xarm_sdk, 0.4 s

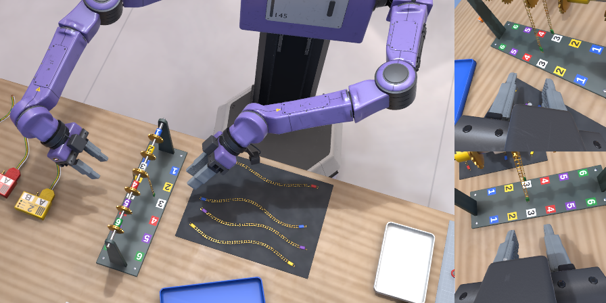R 563 -466 120, 12 63 -76, 98 -19 0, 40. L 557 -225 117, 46 -63 -63, -88 -20 -44, 40. Camera 1214 -89 1524, -46 -4 -88, -13 99 2
right.set_servo_cartesian([563.0, -465.6, 119.9, -179.9, -40.1, 78.9])
right.set_gripper_position(363)
left.set_servo_cartesian([557.3, -225.3, 117.4, -145.3, -40.1, -101.1])
left.set_gripper_position(364)

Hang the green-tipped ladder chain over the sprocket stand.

right.set_servo_cartesian([558.0, -493.0, 157.8, -180.0, -40.1, 78.9])
left.set_servo_cartesian([542.3, -193.9, 156.2, -145.9, -40.3, -100.8])
